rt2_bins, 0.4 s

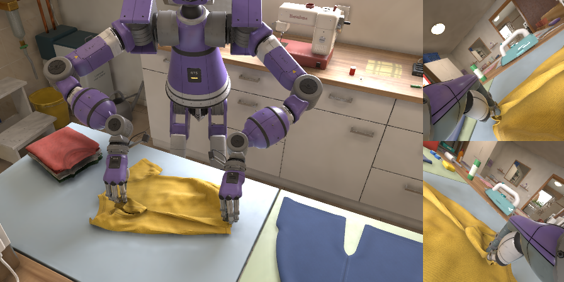R 539 -185 34, 20 1 -98, 98 2 20, 0, tips 15 41 124, 22 50 125, 4 49 125, -13 47 121. L 596 137 28, 41 1 -91, -90 14 -41, 0, tips 12 -50 122, 21 -45 124, 1 -52 126, -13 -47 122. Base. Camera 1294 127 850, -79 -4 -61, -5 100 0

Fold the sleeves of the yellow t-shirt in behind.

0 127 127 127 128 127 126 255 128 128 128 128 128 128 128 128 128 128 128 128 128 128 127 128 127 128 255 128 128 128 128 128 128 128 128 128 128 128 128 128 128 128
